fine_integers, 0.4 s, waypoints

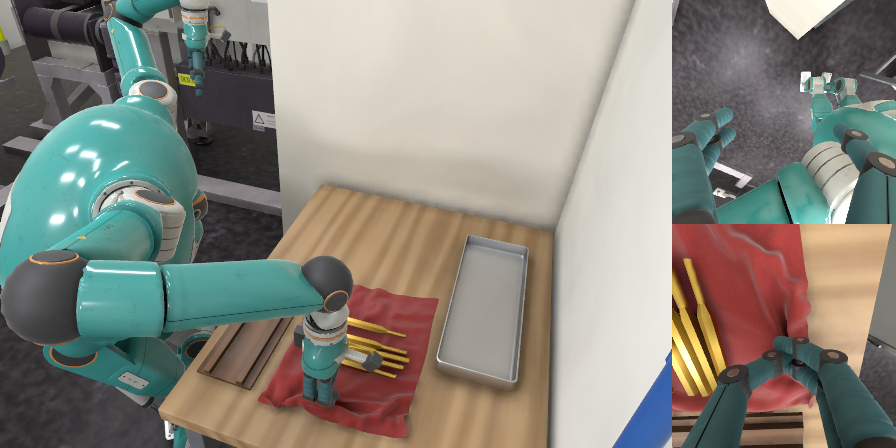R 320 -502 906, 0 0 -100, -59 -81 0, 0, tips 0 3 142, 12 -3 143, -12 -4 142. L 197 328 1101, -10 -1 -99, -1 -100 1, 106, tips 0 62 145, 12 -61 146, -12 -61 146. Base. Camera 208 -950 1583, 21 77 -60, 97 -26 1
32001,-50209,90569,-29864,9673,-31,0,0,276,14188,1151,-272,14312,-1152,-392,14221,19724,32754,110135,31281,-133,-1569,10650,0,6222,14527,1152,-6149,14611,-1151,-6126,14630,0,0,0

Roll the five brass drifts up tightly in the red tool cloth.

30006,-52588,90588,-29883,9687,-4,0,0,1801,13173,1151,-1305,13723,-1151,-1259,13714,19712,32747,110101,31284,-133,-1570,10691,0,6290,14509,1152,-6089,14655,-1151,-6130,14623,1,3,-2
